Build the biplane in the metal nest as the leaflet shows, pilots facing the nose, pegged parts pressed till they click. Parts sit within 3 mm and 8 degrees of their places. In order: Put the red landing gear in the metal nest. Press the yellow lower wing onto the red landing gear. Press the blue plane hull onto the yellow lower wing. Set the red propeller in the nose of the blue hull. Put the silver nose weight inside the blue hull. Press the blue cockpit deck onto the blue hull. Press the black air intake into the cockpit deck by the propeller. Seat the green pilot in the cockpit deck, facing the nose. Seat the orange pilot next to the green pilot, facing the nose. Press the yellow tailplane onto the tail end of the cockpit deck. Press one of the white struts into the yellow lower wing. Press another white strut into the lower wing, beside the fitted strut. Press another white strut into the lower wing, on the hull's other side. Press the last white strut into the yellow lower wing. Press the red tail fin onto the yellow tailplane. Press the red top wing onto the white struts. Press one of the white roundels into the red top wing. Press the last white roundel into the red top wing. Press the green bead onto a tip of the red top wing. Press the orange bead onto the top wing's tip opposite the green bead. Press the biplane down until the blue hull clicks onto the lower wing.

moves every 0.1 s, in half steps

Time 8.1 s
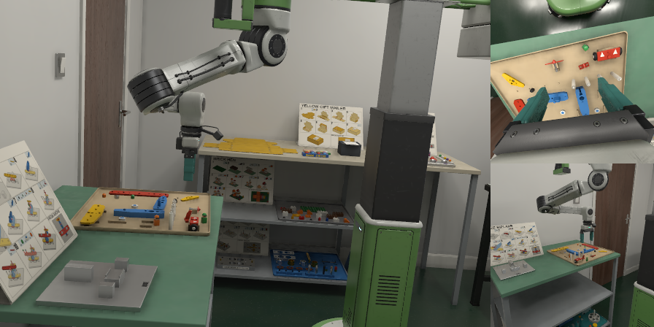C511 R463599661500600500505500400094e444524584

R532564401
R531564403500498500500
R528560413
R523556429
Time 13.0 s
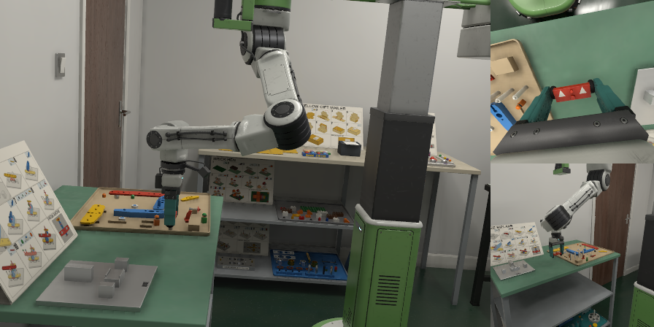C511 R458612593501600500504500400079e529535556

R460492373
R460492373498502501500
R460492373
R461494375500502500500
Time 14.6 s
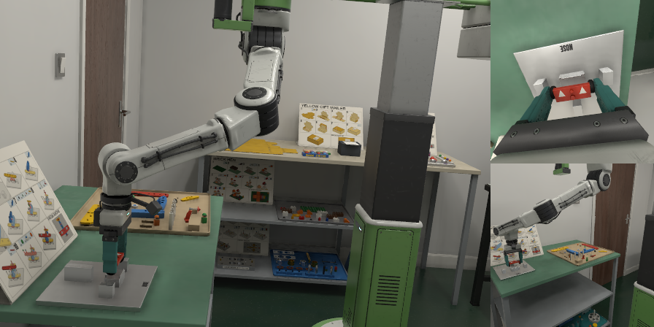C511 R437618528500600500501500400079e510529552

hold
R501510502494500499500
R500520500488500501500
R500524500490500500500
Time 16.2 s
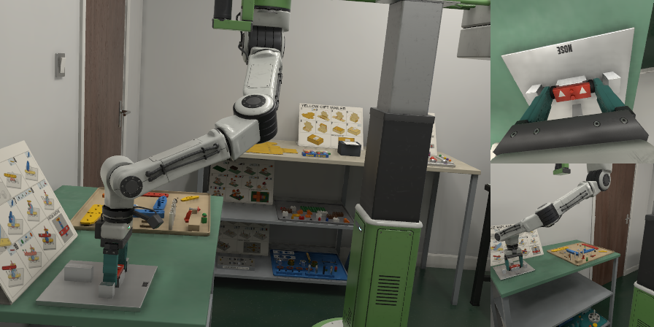C511 R437626528499600500501500400079e510534554

R500504500
hold
hold
hold
R500498500500500500510
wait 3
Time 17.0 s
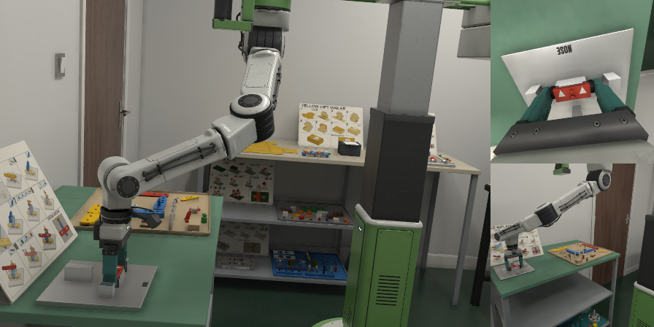C511 R437626527500600500501500400079e508533554

hold
hold
R501492502
R501480502
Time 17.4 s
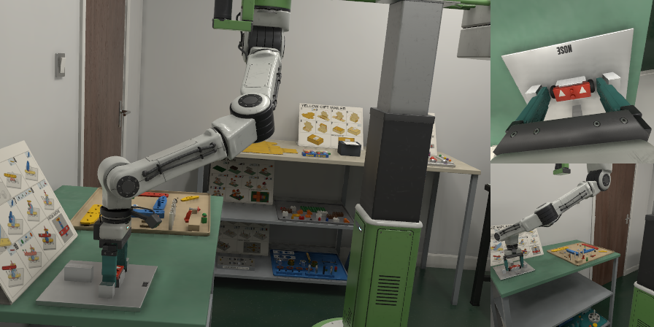C511 R437625528500600500501500400089e508533554

R499466508500504500500e509476489
R494456522500508500500
R487460554500518500473
R480476591500530500500
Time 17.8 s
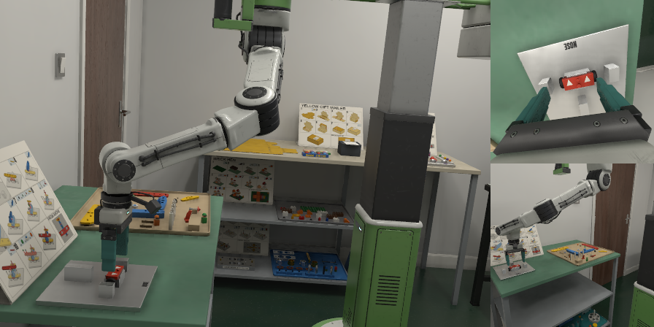C511 R436618533500600499494499400089e511528551

R472490619500540500500e492496499
R469496628500544500500e477498499
R468498629502546499500e465502503
R469500628502544499500e457506506
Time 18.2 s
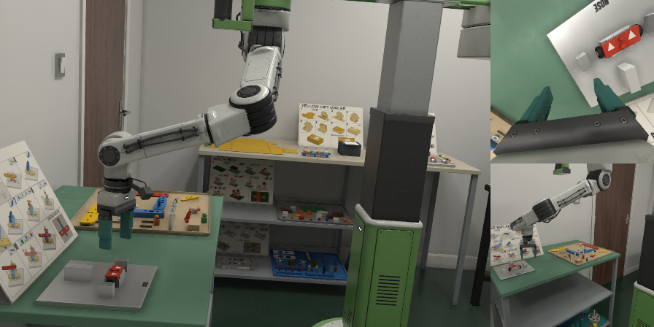C511 R430616559500600499464499407075e507528551

R471500630502544499500e447508509
R471502630500544500500e439508512
R469500631500544500500e431510518
R466500631502544499500e423510524
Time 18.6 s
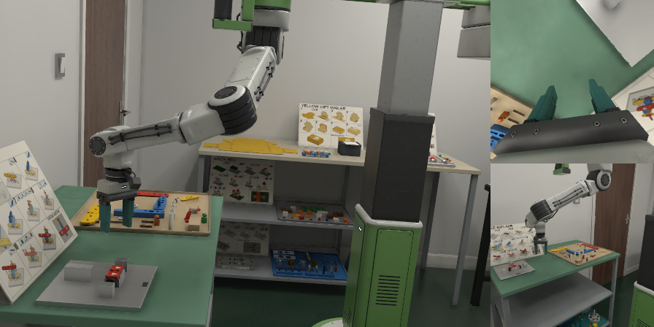C511 R423616586500600499436499423062e494530554

R463500630502544499500e415512532
R460500625500546500500e408510540
R454500624501546502500e402508549
R448500622501546502500
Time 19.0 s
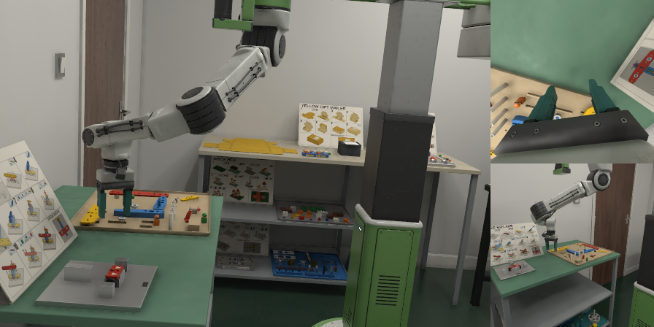C511 R415617613500600500414500448062e475532562

R437500617500544500500
R428500612500544500500
R425502601500542500500
R429506589501538502500
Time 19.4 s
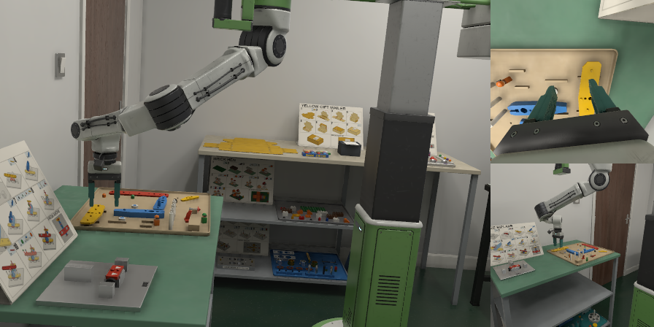C511 R401617636500600499402500478062e454533579

R442512567501530502500
R464518539501518502500e466500545
R482516516501508502500
hold
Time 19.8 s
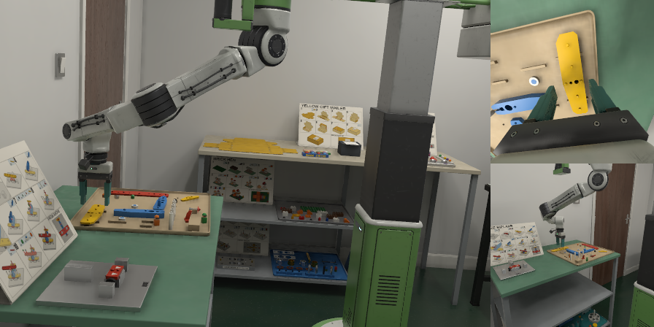C511 R392620646500600500400500494062e445533590

hold
hold
R500510500
R500520500
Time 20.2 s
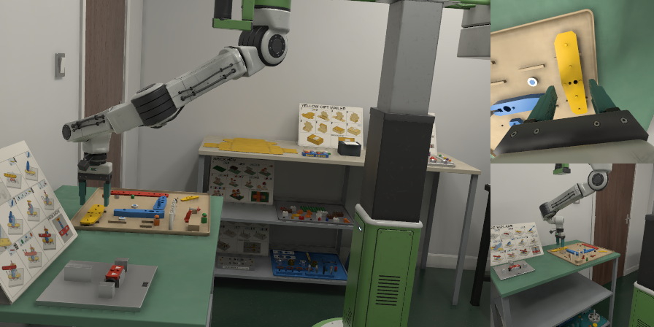C511 R392621646500600500400500494062e445534590

R501532502
R501536502500498500500
R500530500
R500520500500500500460
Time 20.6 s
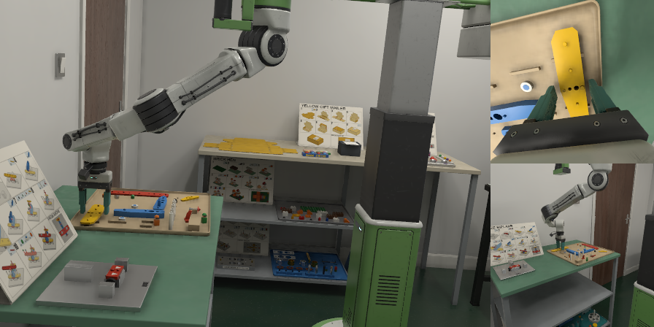C511 R392628647500600500400500493062e446538593

R499508498500500500460
R500502500500500500460
hold
R500498500500500500460
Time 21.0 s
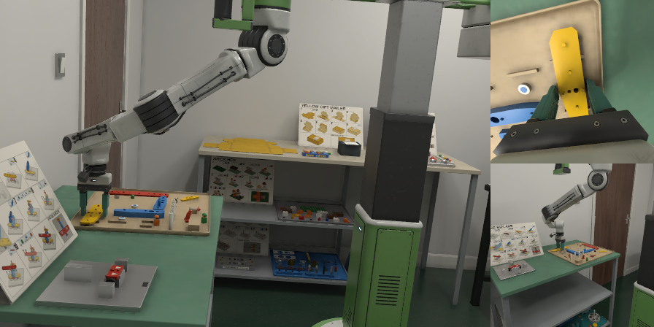C511 R392629647500600500400500493051e446538593

R500498500500500500460
R500500500500500500490
R500500500500500500490
R501496502500500500490
R501486502
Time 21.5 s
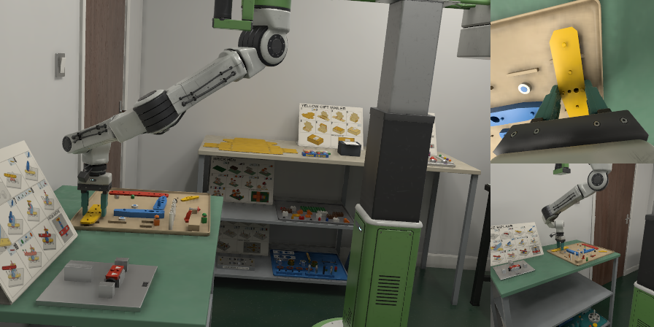C511 R392629647500600500400500493046e446538593

R504472495
R513464473
R526462447e527476441
R542472418500502500500e547476422
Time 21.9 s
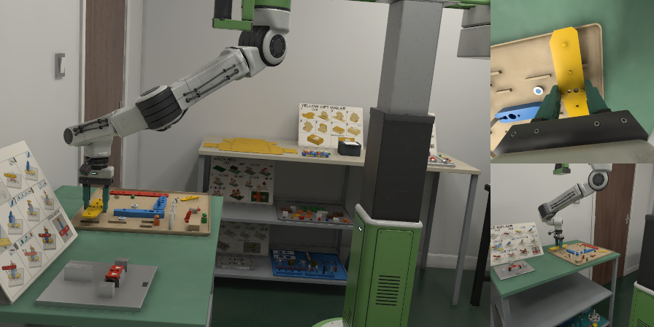C511 R395622639500600500400500493046e449535586

R551482396e565480413
R554490387500502500500e577482415
R552492384
R549492383
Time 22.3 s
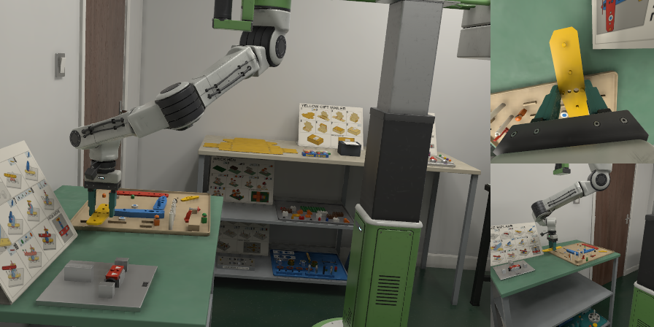C511 R406620615499600500400499494046e464531568

R548492382499502498500
R545492381
R544492380500502500500e576472452
R544492380500502500500e576470458
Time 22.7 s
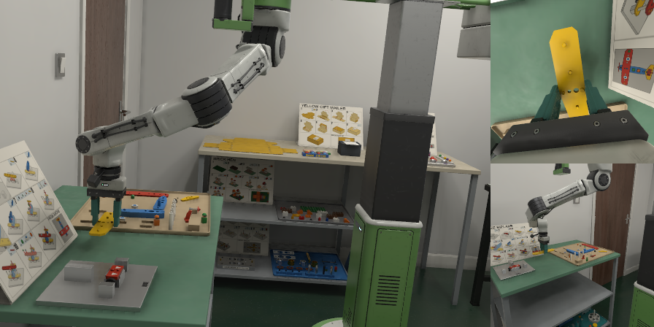C511 R416618590499600500400499496046e481526556

R544492380500502500500e573474464
R542490381e569478472
R542490381500502500500e565480477
R542492381e561484483
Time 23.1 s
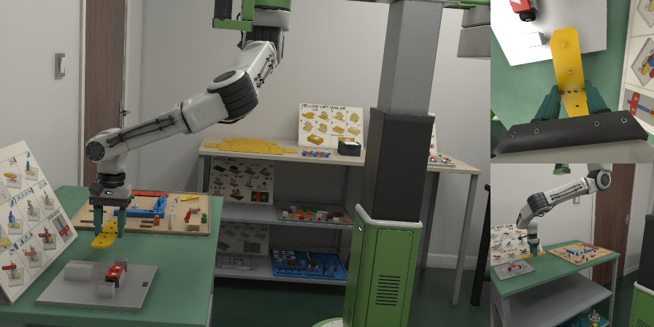C511 R425616565499600500400499497046e496521550

R541492379500502500500e555488487
R541492379e547490490
R542494383e540492493
R539500393498502501500e530500498
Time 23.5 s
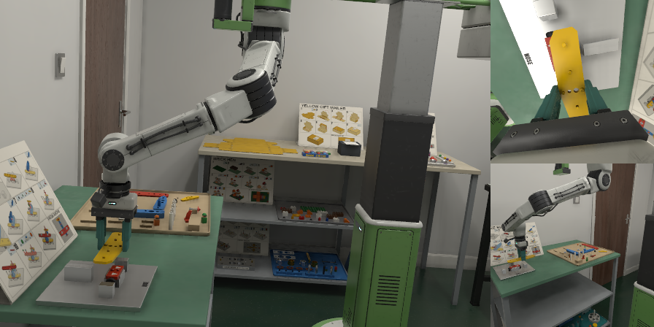C511 R434615540499600501400499498046e506519548

R532504405e520502500
R522512435
R513514463
R505510486
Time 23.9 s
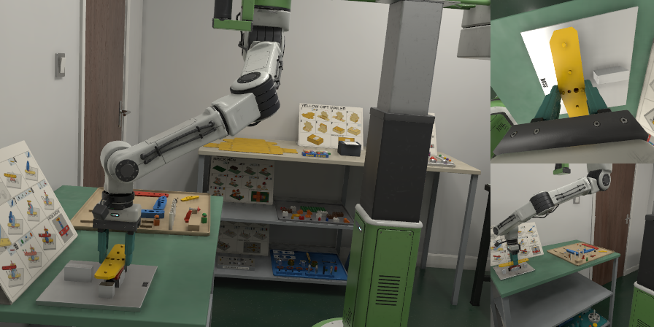C511 R438618528499600500400499499046e509521548

R502502496
hold
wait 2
R500508500502500499500
R498516501
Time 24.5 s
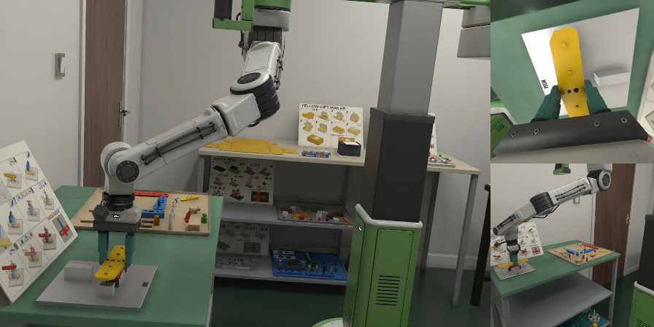C511 R438618527499600500400499499046e508521549

R500518503
R501514502499502498500
R500514500
R500514500500500500500
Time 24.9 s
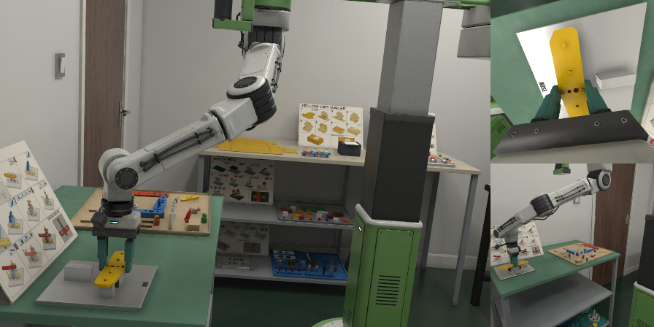C511 R438622528500600500400500500046e507523549

R500514500
R500516500
R500516500
hold
R501516502
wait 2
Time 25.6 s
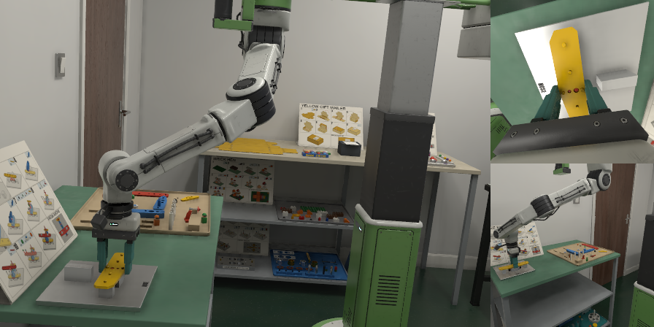C511 R438622527500600500400500499046e506524550

R501508502
R501502502500500500513
R501500502
hold
hold
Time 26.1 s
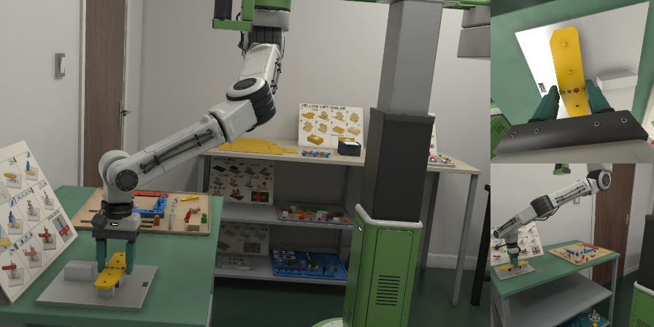C511 R438622528500600500400500499057e507524550

hold
hold
R500498500
R500486500
R499472506500498500500
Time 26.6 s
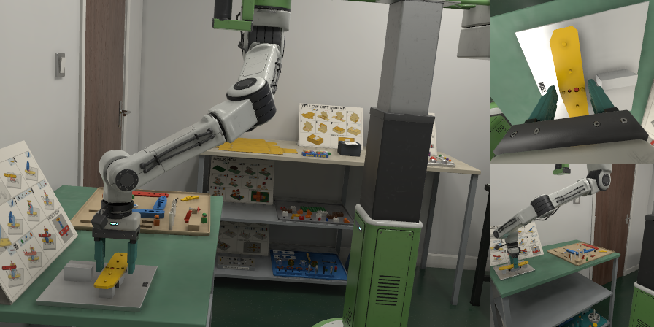C511 R438622528500600500400500499059e507524550

R498466531500488500500e516476491
R497470564500476500492e517474490
R497480598500466500500e513484493
R495490620502458499500e506494498
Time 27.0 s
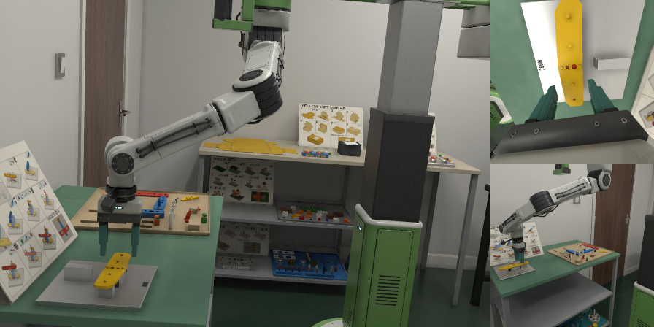C511 R437616540500600500401500484055e510519548

R495498630502452499500e497504502
R496502631500452500500e489514505
R495502632500452500500e483522507
R495500632502452499500
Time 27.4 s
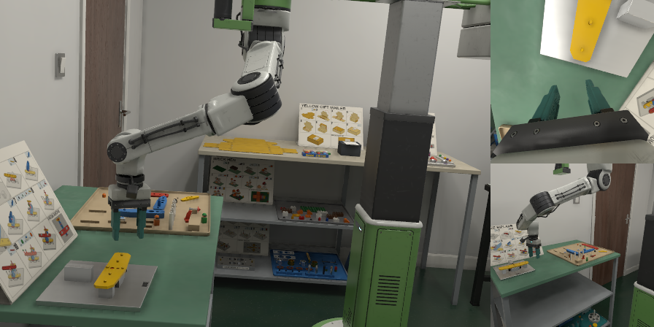C511 R436616567499600500412500452051e509521549

R493500631502452499500
R493500631500450500500
R493502631500450500500
R495502630502452499500
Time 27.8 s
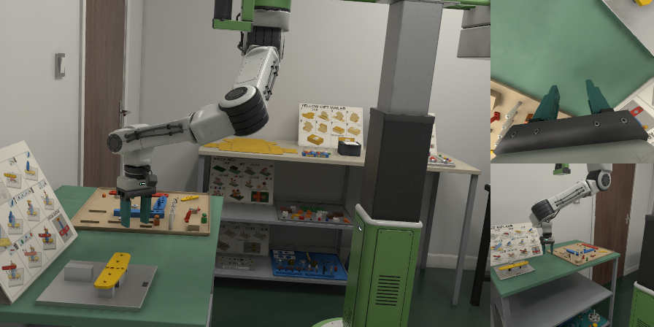C511 R435616595499600500435500424051e502531553

R496502631502452499500
R495500632500452500500
R493500631500452500500
R495502630500452500500
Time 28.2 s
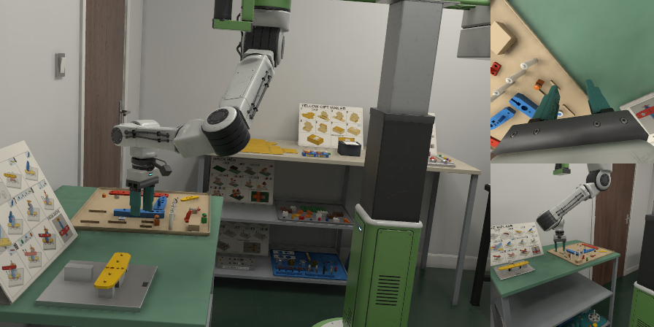C511 R434616622500600500464500407051e492545564

R495502630500452500500e447566580
R495502630500452500500
R496508617500456500500
R497512598500464500500
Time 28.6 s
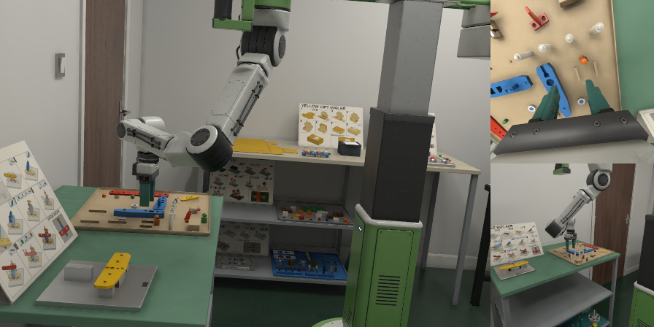C511 R433617649500600500498500400051e482559582

R498516568500476500500
R498518538500486500500
R499512516
hold
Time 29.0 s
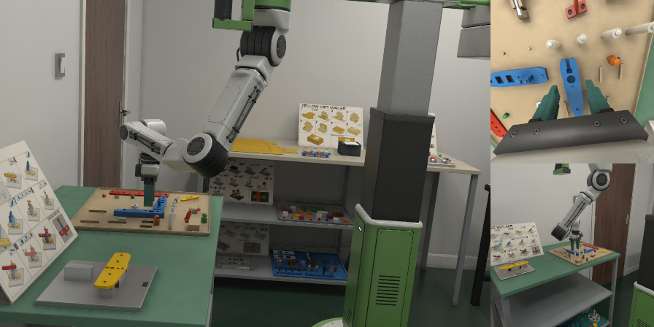C511 R432620659500600500510500401051e480565591

R500500500501500502500
hold
hold
R500508500
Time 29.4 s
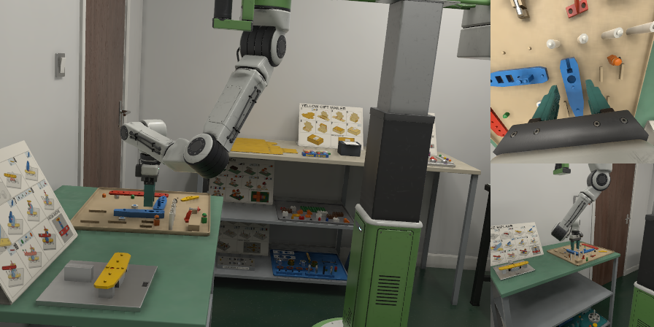C511 R432620659500600500510500401051e480565591

R500520500
R501534502
R503538500
R502532499
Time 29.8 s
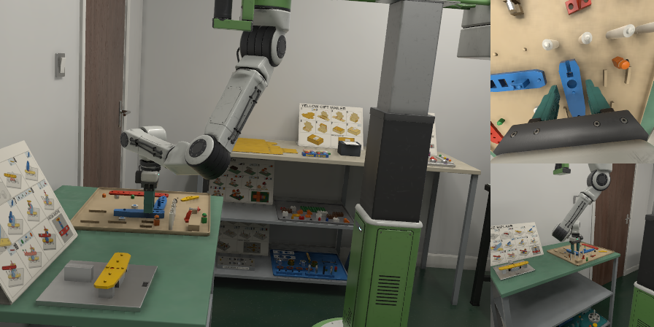C511 R432626659500600500510500401051e482566592

R499520498500500500460
R500510500500500500460
R500502500500500500460
hold
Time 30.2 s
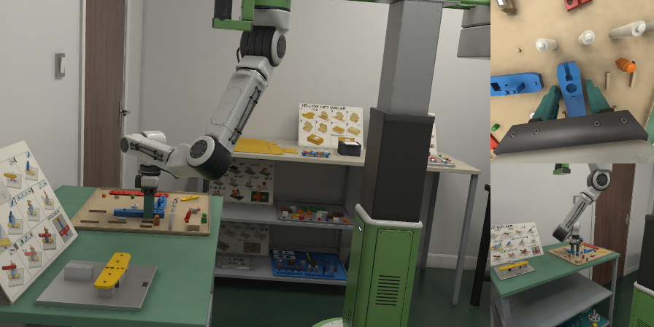C511 R432629659500600500510500401051e482566592

hold
R500500500500500500460
R500500500500500500464
hold
R500498500
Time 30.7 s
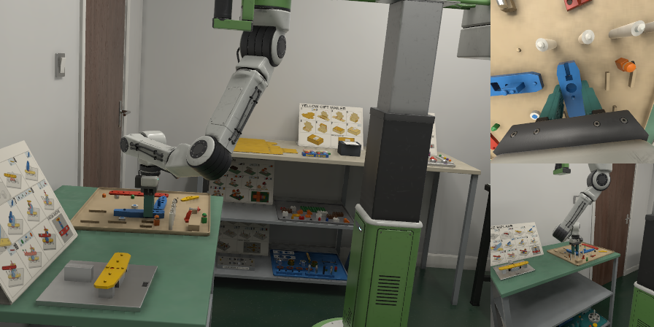C511 R432629659500600500510500401036e482566592

R500486500
R500468497
R501446477
R501434450
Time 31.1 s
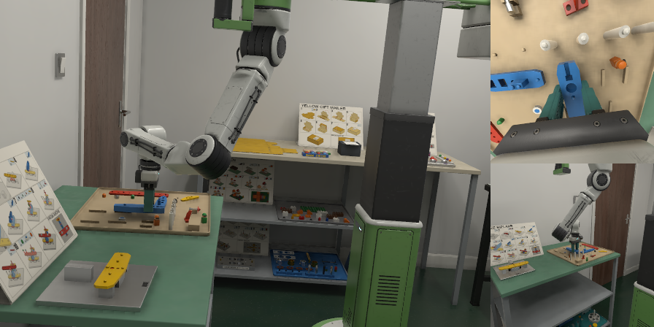C511 R432623657500600500510500401036e482565590

R502444414500502500500
R502464387
R503482372500502500500e552450418
R504490369499504498500
